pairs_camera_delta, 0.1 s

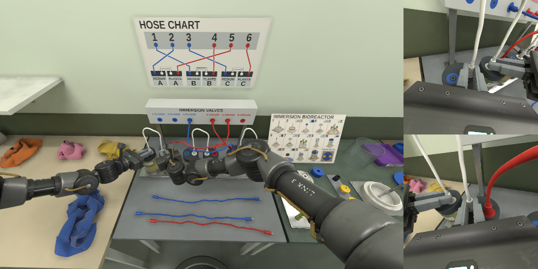R -199 90 770, -50 -31 81, 85 -37 38, 12. L -273 87 770, 53 -30 79, 83 39 -40, 12. Base. Head 0 45. Camera 781, 0 -71 -71

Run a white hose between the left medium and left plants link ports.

R: position x=+1 y=-3 z=-3 rotation rx=+0.6 ry=-0.1 rz=+0.4 grip=-12 | L: position x=+1 y=-3 z=-2 rotation rx=+0.4 ry=+0.1 rz=-0.2 grip=-12 | base forward=+0 left=+0 turn_left=+0.0
